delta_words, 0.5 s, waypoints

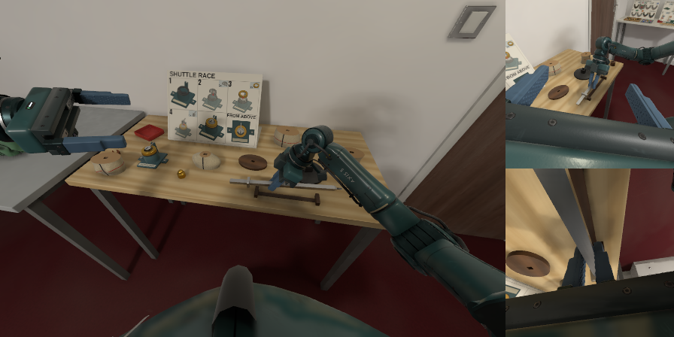R 63 436 405, -46 88 9, -13 3 -99, 13. L -240 158 309, 92 17 34, 30 21 -93, 110. Base. Head -4 42. Camera 487, 0 67 74, 100 0 0

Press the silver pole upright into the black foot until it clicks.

R right 25 up 75 away 19 tipaway 16 ccw 18 tipright 22 close 13 L right 0
